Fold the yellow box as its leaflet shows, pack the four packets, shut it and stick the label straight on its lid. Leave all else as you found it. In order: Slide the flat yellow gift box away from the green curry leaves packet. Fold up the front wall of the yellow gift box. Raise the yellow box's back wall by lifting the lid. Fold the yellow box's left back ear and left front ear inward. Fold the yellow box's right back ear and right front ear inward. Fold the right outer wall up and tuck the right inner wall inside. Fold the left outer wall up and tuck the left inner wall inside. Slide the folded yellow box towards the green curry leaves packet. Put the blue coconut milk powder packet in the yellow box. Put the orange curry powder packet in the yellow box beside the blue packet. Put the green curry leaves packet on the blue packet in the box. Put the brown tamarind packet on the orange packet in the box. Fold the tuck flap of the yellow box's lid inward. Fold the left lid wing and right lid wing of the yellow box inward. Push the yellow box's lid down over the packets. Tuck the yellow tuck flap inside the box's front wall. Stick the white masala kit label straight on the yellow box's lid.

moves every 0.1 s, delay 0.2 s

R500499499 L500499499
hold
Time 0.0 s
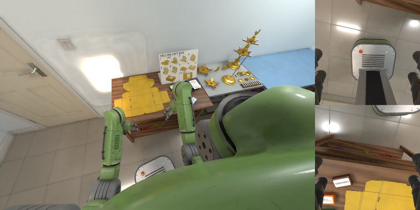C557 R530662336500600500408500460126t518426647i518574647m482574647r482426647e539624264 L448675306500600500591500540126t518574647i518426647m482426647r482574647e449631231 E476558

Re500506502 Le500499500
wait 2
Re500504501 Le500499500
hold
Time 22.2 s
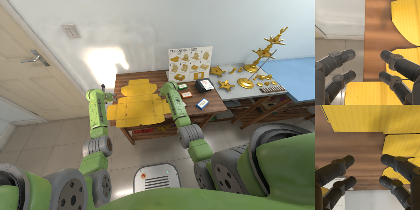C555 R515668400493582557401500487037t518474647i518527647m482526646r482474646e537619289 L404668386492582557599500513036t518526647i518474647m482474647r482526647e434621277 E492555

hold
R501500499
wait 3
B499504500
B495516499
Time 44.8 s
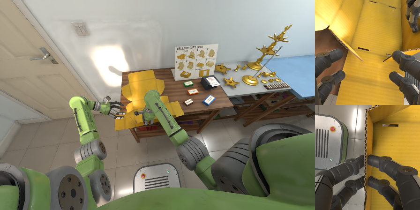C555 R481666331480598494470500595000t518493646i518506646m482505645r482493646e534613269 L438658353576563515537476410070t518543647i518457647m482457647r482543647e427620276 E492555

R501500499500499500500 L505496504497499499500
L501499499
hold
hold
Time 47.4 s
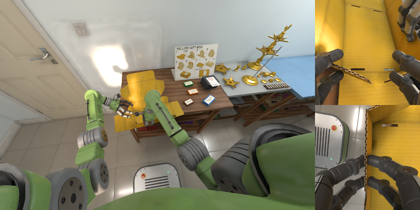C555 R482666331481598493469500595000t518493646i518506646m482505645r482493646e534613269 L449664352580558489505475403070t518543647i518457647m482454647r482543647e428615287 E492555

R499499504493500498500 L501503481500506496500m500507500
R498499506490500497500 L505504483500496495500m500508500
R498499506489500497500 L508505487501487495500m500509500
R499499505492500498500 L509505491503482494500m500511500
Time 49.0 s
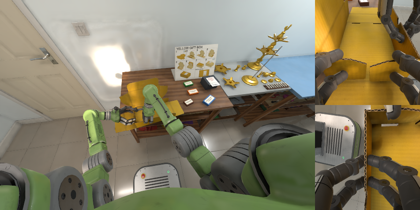C555 R481666333485596478469517594000t518493646i518506646m482506645r482493645e529607280 L454667345588541524527499404070t518543647i518457647m482461647r482544647e435630262 E492555

R496499506500506500500t501522487m500474484r500529482 L501502511499505500500
R496499506500506500500 L501502512500506500500m500498500
R496499506500506501500 L501502513500506500500i500498500m500498500r500498500
R496498506500507501500 L501501512499505500500t500501500m500497500
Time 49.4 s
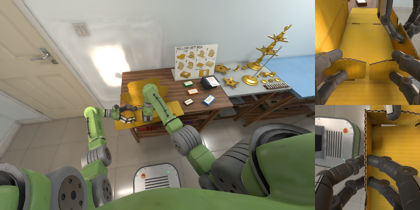C555 R480666335484596479475517595000t519493646i518506646m482506645r482493645e528607282 L454667349590541518520499402070t519542647i518456646m482461647r482543647e432627270 E492555

R496498506500507500500 L501501512499505500500i500499500m500496500
R496499506500506500500e498500503 L501501512499506500500t499501500m500496500e491481527
R497499504500505501500 L501502510499504500500m500495500
R499499502 L501504505m500495500
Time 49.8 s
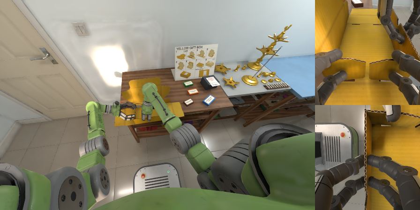C555 R478667339482596481486517598000t519493646i518506646m482506645r482493645e527607283 L454667355591540508510499400071t519542647i518455646m482460646r482542647e428622280 E492555

L502506500500500501500i500501500m500495500r500500499
L502507498m500494500
Lm500493501
L502507498498500500500
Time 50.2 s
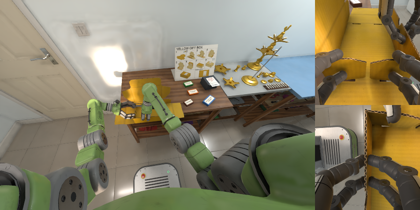C555 R477667339481596481487517598000t519493646i518506646m482506645r482493645e527608284 L453668356591541508509500400070t519543647i518457646m482460646r482542646e428621283 E492555

Lm500493501r500501501
Lm500492501
hold
L502507498m500491501
Lt499499500i500502500m500501500r500498500
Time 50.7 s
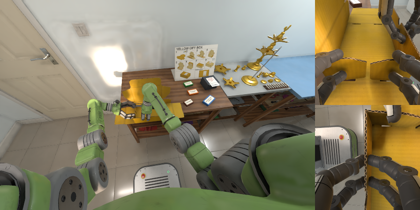C555 R477667339481596481487517598000t519493646i518506646m482506645r482493645e527608284 L453668356591540508509500400070t519543647i518457646m482459647r482542646e427620284 E492555

Lt500494500i500508500m500508500r500492500
Lt500493499i500510499m500510499r500490499
Lt499493499r500491499
Lt499495500m500504500r500495500
L501507497t499497500i500505500m500498500r500500501
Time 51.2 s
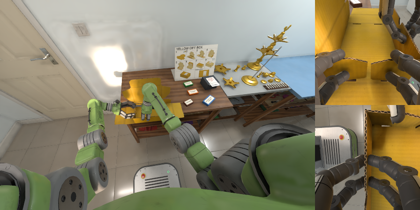C555 R477667339481596481487517598000t519493646i518506646m482506645r482493645e527608284 L454668356591540508509500400062t519539646i518460646m482467646r482534646e427620284 E492555

L501507497t499499501i500503501m500496501r500502501
Lt499500500m500495501r500503501
Li500502501m500495501r500504501
Lt499500500i500501500
hold
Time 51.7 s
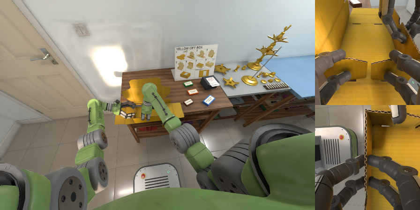C555 R477667339481596481487517598000t519493646i518506646m482506645r482493645e527608284 L453668356591540508509501400063t519539647i518460647m482466646r482534646e427620284 E492555

Rt500516491i500478488m500480490r500521489 Lt499500500m500495500r500504500
Rt500491503i500502501m500507504r500496503
Rt500448504i500551505m500548506r500455506
Rt500415488i500583491m500587489r500414490
Rt500427480i500577484m500578482r500419481
Rt500458478i500545481m500548479r500453481
Rt500483488i500524484m500522485r500478485
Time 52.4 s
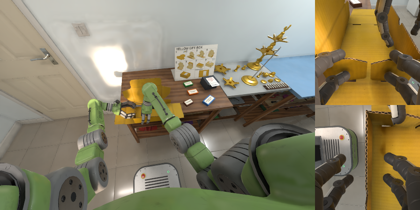C555 R477667339481596481487517598125t519426645i518567649m482568648r482433649e527607284 L453668356591540508509501400063t519539647i518460646m482465646r482535646e427620284 E492555

Ri500513490
Rr500494495
Lr500504501
R509491501503501502500 Li500501500m500496501
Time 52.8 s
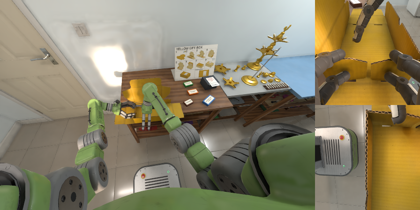C555 R477667339481596481487517598126t519399628i518600630m482601630r482399630e527607284 L453668356591540508509501400063t519539647i518460646m482465646r482535646e427620284 E492555

R523474503509501507500e521507478 Lt499501500
R537466504511502511500e528512473
R545471505508502512500e527514478 Le500501500
R550482508504501512500
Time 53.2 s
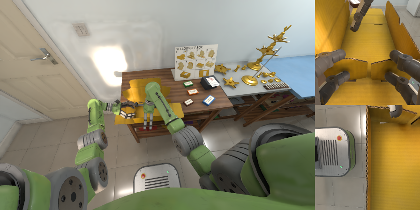C555 R484659340474596489487507599126t519399627i518601630m482601630r482398629e535609276 L454667356591540508509501400063t519540647i518460646m482465646r482536646e427621284 E492555

R554492510500500513500e521505494 Li500501500
R557497510498500513500e520504501
R557497510498500513500e519501506
R556499511498500513500e519497511
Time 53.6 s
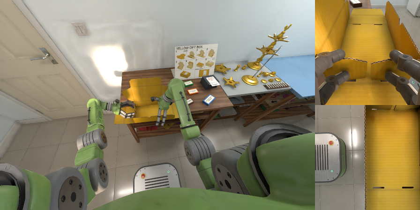C555 R505651344456590495488500599126t519399627i518601630m482601630r482398629e544612273 L453666356591540508509501400063t519539647i518460646m482464646r482536646e427619284 E492555

R554502512498500513500e520494516
R548509516498500513500e521495523
R540519521498500512500
R531529527499500511500
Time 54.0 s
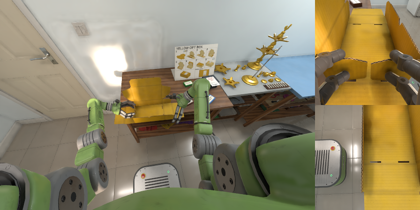C555 R530653349437577492488500599126t519399627i518601630m482601630r482398629e553611280 L453667356591540508509501400063t519539647i518460646m482464646r482536646e427619284 E492555

R523536531499500511500
R510536529499500508500
R493529524500501504500
R486519516
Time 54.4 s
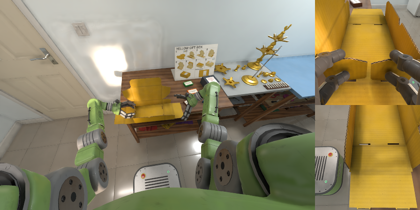C555 R540666361424565490487501599126t519399627i518601630m482601630r482398629e562613295 L453667356591541508509501400063t519539647i518460646m482465646r482536646e426619284 E492555

R490509507
hold
hold
R498500500500500500500
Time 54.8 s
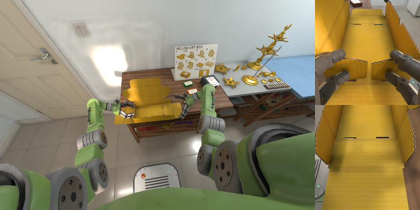C555 R537671365424564491488500599126t519399627i518601630m482601630r482398629e562614299 L453667356591540508509501400063t519540647i518460646m482465646r482536646e427619284 E492555

hold
hold
R487501496500501500500t500506504i500493504m500493504r500506504
R475501493t500512509i500488508m500488508r500513508
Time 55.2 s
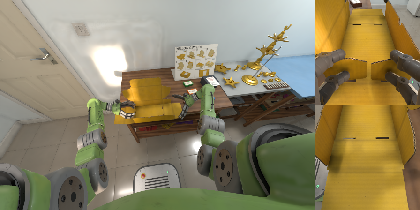C555 R536671365424564491488500599126t519399627i518601630m482601630r482398629e561614299 L453667356591541508509501400063t519540647i518460646m482465646r482536646e427619284 E492555

R476501493500501499500i500487508m500487508r500513508
R485501496t500511509i500489508m500489508r500512508
R493501499t500511508i500490507m500490507r500511507
R497500500500500501500t500511508i500487508m500487508r500512508
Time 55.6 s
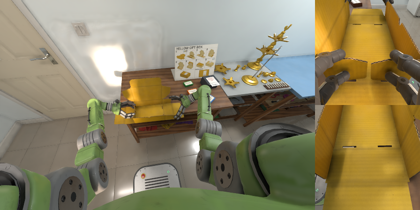C555 R528671363424565492489500599126t519411637i518587638m482587638r482412637e557617295 L453667356591540508509501400063t519539647i518460646m482464646r482536646e427619284 E492555

R498500500t500511506i500486506m500486506r500512507
R498500499t500503501i500499501m500486504r500511505
R498500499t500495496m500489501r500512502
R498500499i500504498m500498500
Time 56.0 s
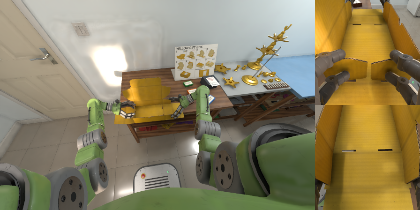C555 R527672363424564492489500599126t519423645i518576645m482574646r482424645e557617294 L453667356591541508509501400063t519539647i518460646m482464646r482536646e427619284 E492555

R498500500t500507503i500485505m500487504r500513504
R498500500t500520507i500469508m500472505r500527506
R497500500t500528508i500458507m500459503r500539505
Rt500520505i500466504m500467501r500533502
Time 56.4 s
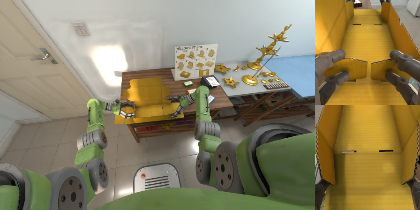C555 R526672363424564492489500599126t519424644i518571647m482564648r482435648e557617294 L453667356591540508509501400063t519539647i518460646m482464646r482536646e427619284 E492555

R498500499t500520502i500470498m500476494r500527494
R498500499t500518498i500475491m500481490r500522489
R497500499t500524494i500482491m500486492r500516491
R497500500t500514495i500496495m500499498r500501497
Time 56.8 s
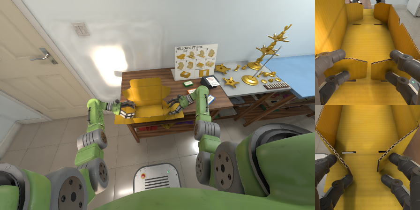C555 R526672363424564492489500599057t519455650i518528649m482519645r482479646e556618294 L453667356591541508509501400063t519539647i518460646m482464646r482536646e427619284 E492555

R496500500t500511497i500500499m500500502r500499502
R494500500t500506499i500499501m500499502r500500502
R489500499
R485501498t500497501i500508502m500513502r500488502
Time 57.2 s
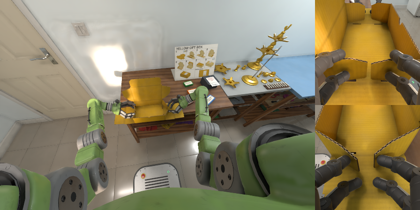C555 R524672363424564492489500599034t519471646i518521644m482515644r482483644e556618294 L453667356591540508509501400063t519539647i518460646m482464646r482536646e427619284 E492555

R484502498t500493501i500512502m500518502r500483502
R485502498r500486501
R490501498t500495500i500508501m500509501r500492500
Ri500507501m500505500r500495500
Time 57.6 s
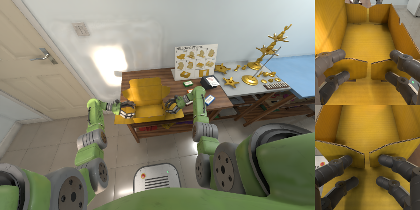C555 R518672362424564492489500599044t519468646i518528645m482529646r482470646e553619292 L453667356591540508509501400063t519540647i518460646m482464646r482536646e427619284 E492555

R498501500t500497500i500507501m500504500
Ri500507501r500497500
Rt500497501i500507501m500502500
Rm500502500r500498500 L502508497498499498500
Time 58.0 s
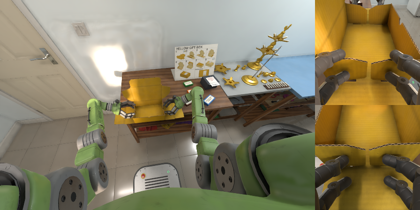C555 R518673362424564492489500599049t518466646i518530645m482535646r482465646e553619292 L453667356591541508509500400063t519540647i518460646m482464646r482536646e427619284 E492555

L503508497498499496500
L504509497498500495500
L505509497498500494500
Ri500505501 L505509497498499494500
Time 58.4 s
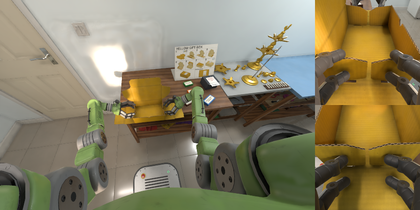C555 R518673362424564492489500599052t518465646i518532646m482536646r482464646e553619292 L453667356592537509510500400064t519540647i518460646m482464646r482537646e426620285 E492555

L504509497498499495500
L504509496498500495500
L504510496498500494500
R498500500 L505510497498499494500
